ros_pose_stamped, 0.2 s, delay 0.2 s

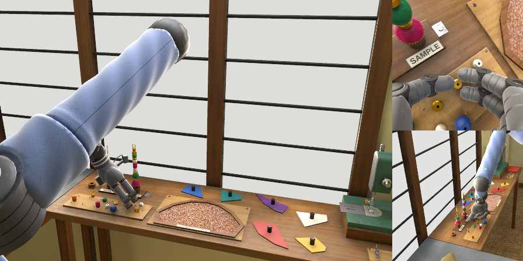R 688 -176 817, 21 -39 -90, -65 -74 17, 5, tips 0 -16 159, 15 9 159, -15 15 160. Camera -345 -691 1493, 91 24 -33, 25 -97 1
pose: {position: {x: 0.6884, y: -0.1759, z: 0.8167}, orientation: {x: 0.918, y: -0.325, z: 0.169, w: 0.154}}
gripper: {position: 0.0054}
thumb: {thumb_x: 0.0000, thumb_y: -0.0159, thumb_z: 0.1586}
index: {index_x: 0.0152, index_y: 0.0088, index_z: 0.1594}
middle: {middle_x: -0.0152, middle_y: 0.0152, middle_z: 0.1597}

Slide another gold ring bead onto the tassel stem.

pose: {position: {x: 0.6890, y: -0.1758, z: 0.8217}, orientation: {x: 0.919, y: -0.319, z: 0.172, w: 0.153}}
gripper: {position: 0.0000}
thumb: {thumb_x: 0.0000, thumb_y: -0.0125, thumb_z: 0.1568}
index: {index_x: 0.0152, index_y: 0.0079, index_z: 0.1592}
middle: {middle_x: -0.0152, middle_y: 0.0121, middle_z: 0.1588}
